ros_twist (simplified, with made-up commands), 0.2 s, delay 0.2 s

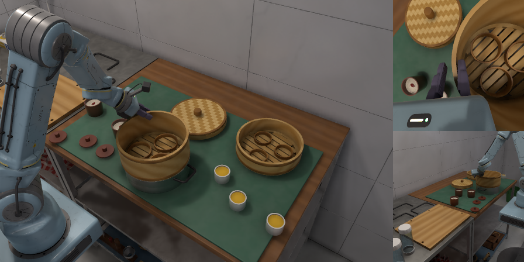R 498 -41 157, 53 -43 -73, -61 -79 3, 23. Camera -89 -676 865, 59 44 -68, 58 -81 -3

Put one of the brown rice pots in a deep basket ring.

twist: {linear: {x: -0.005, y: 0.005, z: 0.077}, angular: {x: 0.00, y: 0.00, z: 0.00}}
gripper: {position: 0.023}
